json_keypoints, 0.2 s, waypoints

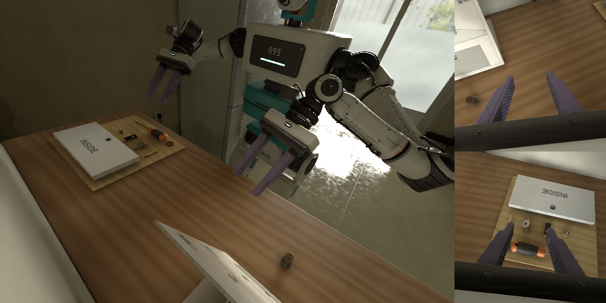R 467 -212 167, 65 14 -74, 21 -98 0, 60. L 469 221 118, 62 -12 -77, -12 -99 6, 60. Base. Camera 773 419 438, -61 -55 -57, -72 68 11
{"right": {"points": [388.8, -229.2, 256.6, 459.1, -173.3, 167.6, 475.6, -251.6, 167.3]}, "left": {"points": [394.3, 235.5, 211.1, 464.0, 181.0, 120.7, 473.5, 260.3, 115.7]}, "base": [0.0, 0.0, 0.000]}

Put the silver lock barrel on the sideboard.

{"right": {"points": [388.9, -229.3, 256.5, 459.3, -173.3, 167.5, 475.7, -251.6, 167.2]}, "left": {"points": [411.1, 253.2, 220.8, 480.5, 206.7, 125.8, 467.1, 284.3, 111.7]}}
